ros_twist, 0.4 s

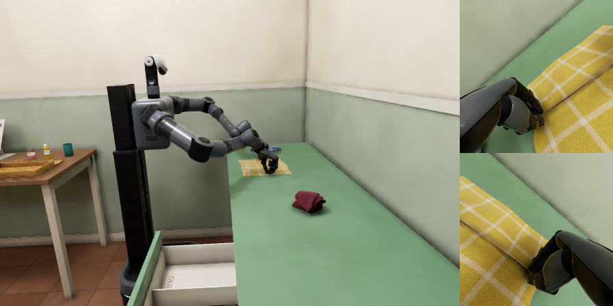R 633 -105 816, -1 1 -100, 100 1 -1, 0, tips 16 31 123, 23 47 124, 6 46 124, -13 41 57. L 627 143 816, -1 0 -100, -100 -1 1, 0, tips 17 -39 124, 24 -56 123, 6 -48 125, -13 -40 60. Base. Camera 366 -1622 1338, 4 96 -26, 100 -5 -4

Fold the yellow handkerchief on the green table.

right_twist: {linear: {x: 0.004, y: -0.011, z: 0.061}, angular: {x: 0.00, y: 0.00, z: 0.00}}
right_gripper: {position: 0.000}
right_thumb: {thumb_x: 0.000, thumb_y: 0.000, thumb_z: 0.000}
right_index: {index_x: 0.000, index_y: 0.000, index_z: 0.000}
right_middle: {middle_x: 0.000, middle_y: 0.000, middle_z: 0.000}
right_ring: {ring_x: 0.000, ring_y: 0.004, ring_z: -0.002}
left_twist: {linear: {x: 0.005, y: -0.011, z: 0.056}, angular: {x: 0.00, y: 0.00, z: 0.00}}
left_gripper: {position: 0.000}
left_thumb: {thumb_x: 0.000, thumb_y: 0.000, thumb_z: 0.000}
left_index: {index_x: 0.000, index_y: 0.000, index_z: 0.000}
left_middle: {middle_x: 0.000, middle_y: 0.000, middle_z: 0.000}
left_ring: {ring_x: 0.000, ring_y: -0.004, ring_z: -0.004}
cmd_vel: {linear: {x: 0.000, y: 0.000}, angular: {z: 0.000}}
